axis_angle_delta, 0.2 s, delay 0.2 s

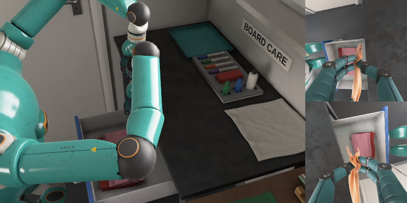R 467 -83 939, -11 2 -99, -98 15 12, 3, tips 0 -9 143, 12 10 145, -12 10 145. L 498 107 960, -12 1 -99, 98 -15 -12, 0, tips 0 7 143, 12 -8 145, -12 -8 145. Base. Camera 316 -735 1622, 21 70 -68, 96 -30 -1

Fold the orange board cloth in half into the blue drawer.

right position: -4.2 -2.2 -1.2; rotation: 0.13 0.73 0.67 4.8; gripper: 0.0; thumb: 0.0 1.7 -0.9; index: 0.0 -1.4 -0.6; middle: 0.0 -1.4 -0.6
left position: -5.3 -2.0 -1.2; rotation: 0.14 0.73 0.67 4.9; thumb: 0.0 -1.7 -0.9; index: 0.0 1.5 -0.7; middle: 0.0 1.3 -0.6
base: 0.0 0.0 0.0
